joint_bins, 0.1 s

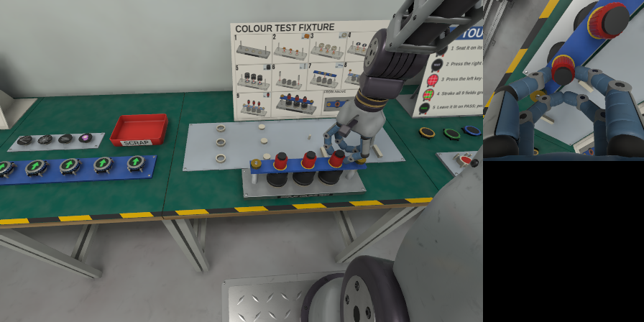R joints 16 14 132 0 34 -57, 659 -106 120, 0 0 -100, 75 66 0, 25, tips 18 -20 146, 18 21 146, -18 6 141, -18 -6 140. Torso joints 384. Base. Head -4 51. Camera 298 185 546, 63 -4 -78, -7 -100 0

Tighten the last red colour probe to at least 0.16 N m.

129 127 130 128 127 165 20 128 128 128 128 128 128 128 128 128 128 128 128 128 128 128 128 128 128
